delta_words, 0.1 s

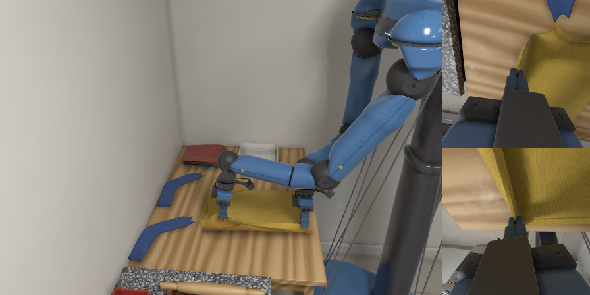R 273 896 1005, 0 97 -24, 13 23 96, 4. L -33 831 998, -13 99 -5, 11 7 99, 5. Base. Camera 937, -2 48 88, 100 5 0

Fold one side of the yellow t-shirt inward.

R right 1 up 3 away 7 tipnear 3 tipleft 1 open 1 L right 3 up 9 away 26 tipnear 1 tipleft 2 open 2 B500500500
